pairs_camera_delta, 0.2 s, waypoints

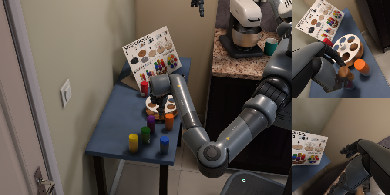R 242 -412 1645, 1 81 59, -17 -58 80, 96, tips 17 -13 122, 29 106 123, 6 107 125, -18 107 121. L 63 50 1502, 1 81 58, 4 58 -81, 11, tips 15 -27 123, 25 -65 124, 6 -44 65, -13 -41 57. Camera 1059, -1 -81 -59

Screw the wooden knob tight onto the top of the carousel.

R: position x=+0 y=+0 z=+0 | L: position x=+1 y=-25 z=+20 rotation rx=+0.3 ry=-12.7 rz=-9.3 grip=-11 thumb thumb_x=+6 thumb_y=-24 thumb_z=-8 index index_x=-2 index_y=+23 index_z=-9 middle middle_x=+0 middle_y=+0 middle_z=-1 ring ring_x=+0 ring_y=-1 ring_z=-1
